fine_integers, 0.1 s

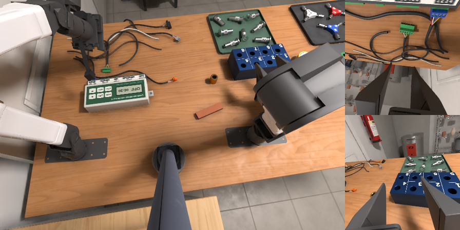R 260 -340 131, 94 32 -16, 32 -95 1, 75. L 392 223 98, 61 -7 -79, 11 99 0, 44. Camera -96 -5 586, 40 -3 -92, -8 -100 0
25965,-33952,13082,-22160,-3807,-18944,7500,39188,22323,9848,1330,24784,-455,4419

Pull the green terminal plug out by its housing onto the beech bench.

25966,-33945,13081,-22162,-3839,-18952,7500,39808,22422,11477,1157,23816,-429,4418
